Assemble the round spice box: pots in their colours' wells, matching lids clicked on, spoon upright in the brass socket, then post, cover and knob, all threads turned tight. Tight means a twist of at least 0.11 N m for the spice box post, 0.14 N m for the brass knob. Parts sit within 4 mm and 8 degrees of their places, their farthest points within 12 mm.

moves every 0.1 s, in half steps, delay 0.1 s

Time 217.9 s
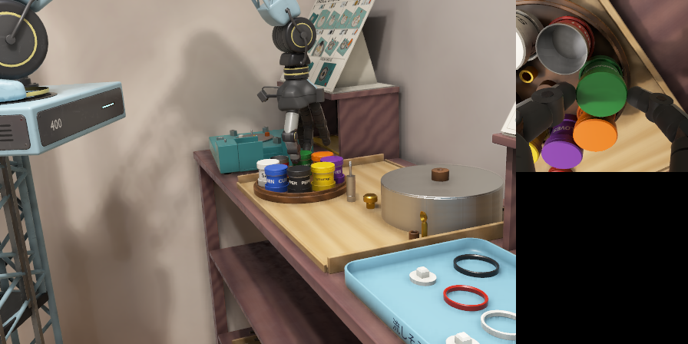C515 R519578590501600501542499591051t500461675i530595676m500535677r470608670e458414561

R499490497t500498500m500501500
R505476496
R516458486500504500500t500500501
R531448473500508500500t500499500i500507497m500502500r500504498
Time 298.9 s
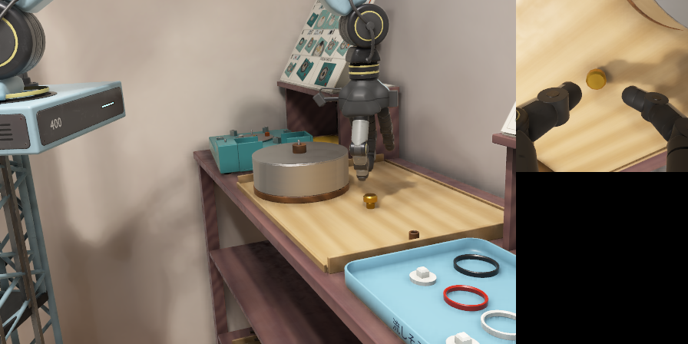C515 R549576530500600501535499594041t500467675i530622659m500531678r470625657e476417522

R502520497
hold
hold
hold
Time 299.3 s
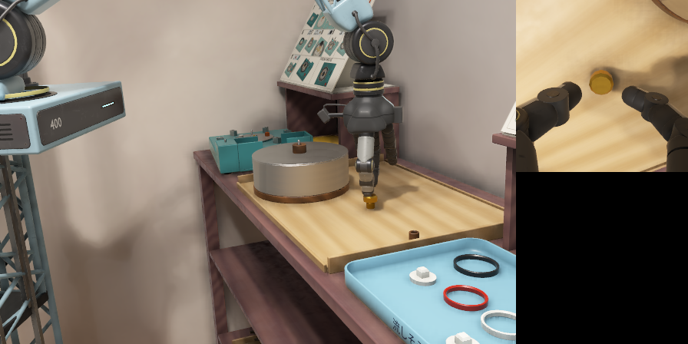C515 R550582528500600500534500594041t500467675i530622659m500531678r470625657e480421522

R500514500
R500528500e512518507
R500534500e515522507
R499528502t500501500i500502498m500499500e513518506
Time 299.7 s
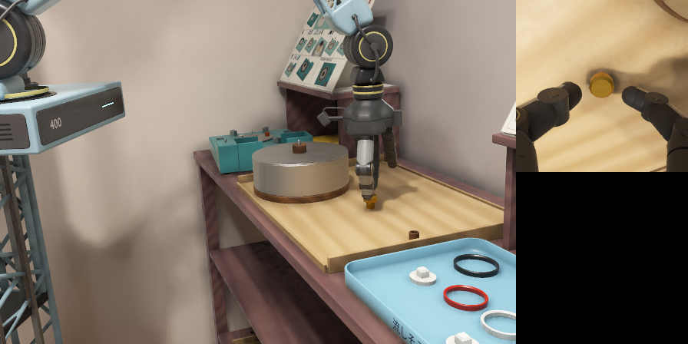C515 R550585528500600500534500594041t500467675i530622659m500531678r470625657e481422522

R499520502t500504500m500495500e509512501
R500510500t500508500m500492500e504506500
R500504500t500510500i500503497m500489500e503502499
Rt500500501m500499500
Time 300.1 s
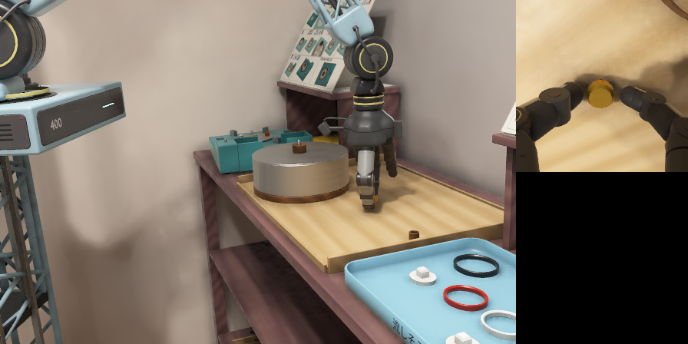C515 R550589529500600500534500594035t500470675i530621660m500528678r470625657e483425523

Rt500503499i500502498m500494498r500498501
Rt500507498i500498501m500489496r500495505
Rt500512496i500495504m500482494r500493506
Ri500493505r500492506
